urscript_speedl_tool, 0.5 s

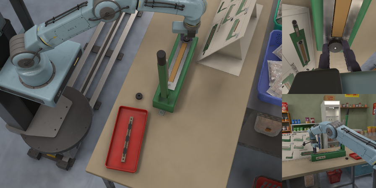R 171 1241 907, 0 100 0, -100 0 6, 26. Base. Camera 1329, -3 89 46, 100 3 0

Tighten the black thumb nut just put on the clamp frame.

speedl(in_tool([0.020, 0.008, 0.000, 0.00, 0.00, 1.63]), a=5)
rq_move(182)
set_base([0.000, 0.000, 0.000])
